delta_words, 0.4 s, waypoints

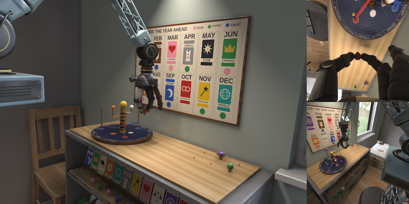R -32 219 1112, 0 100 0, 59 0 81, 18, tips 0 -22 175, 30 95 176, 0 19 177, -30 94 176. Camera 1301, 1 16 99, 100 -5 0

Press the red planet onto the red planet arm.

R left 82 up 23 away 40 cw 15 close 15t500508497i500500500m500486495r500500500
